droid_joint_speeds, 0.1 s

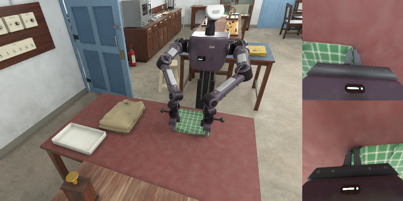R joints 85 11 -124 56 -58 15 48, 580 -129 14, -2 0 -100, -100 -4 2, 7. L joints 80 11 -111 54 -66 5 49, 566 103 13, -3 0 -100, 100 4 -3, 4. Torso joints 775. Base. Camera 1542 157 932, -76 -36 -55, -38 92 -7

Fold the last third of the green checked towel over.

[0.00, 0.00, 0.00, 0.00, 0.00, 0.00, 0.00, 0.94, 0.00, 0.00, 0.00, 0.00, 0.00, 0.00, 0.00, 0.94, 0.000, 0.000, 0.000, 0.00]
